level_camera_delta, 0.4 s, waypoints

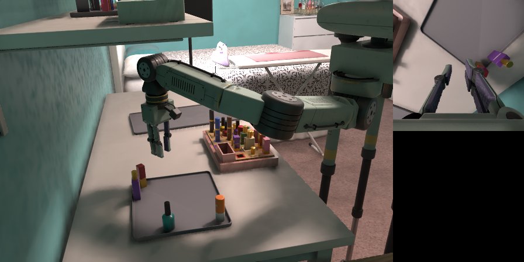R -122 427 878, 1 100 1, -66 1 -75, 29. Base. Camera 1344, -2 39 92, 100 4 0

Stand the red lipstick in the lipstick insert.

R435514467500522502500 B500500500
